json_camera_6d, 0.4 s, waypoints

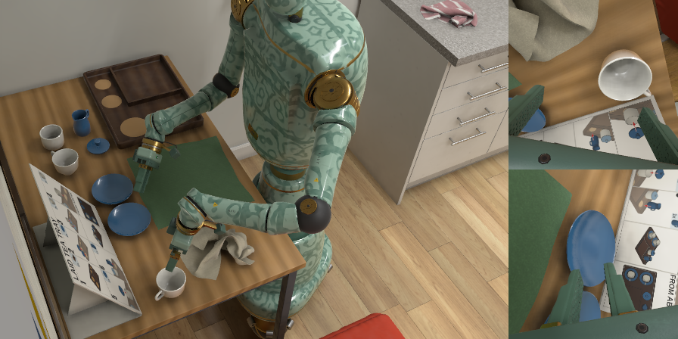R -353 58 1924, -28 96 -8, -13 -12 -98, 26. L -210 217 1701, -32 61 73, -21 70 -68, 110. Base. Camera 2301, 6 -68 -73
{"right": {"position": [-0.353, 0.058, 1.924], "rotation": [0.951, 0.267, -0.158, -0.130, -0.117, -0.985], "gripper": 0.026}, "left": {"position": [-0.210, 0.217, 1.701], "rotation": [0.922, 0.374, 0.097, -0.213, 0.702, -0.679], "gripper": 0.110}, "base": [0.000, 0.000, 0.000]}

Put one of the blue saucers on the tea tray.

{"right": {"position": [-0.360, 0.099, 1.949], "rotation": [0.951, 0.268, -0.157, -0.130, -0.117, -0.985], "gripper": 0.026}, "left": {"position": [-0.210, 0.217, 1.701], "rotation": [0.923, 0.373, 0.097, -0.213, 0.703, -0.679], "gripper": 0.110}, "base": [0.000, 0.000, 0.000]}
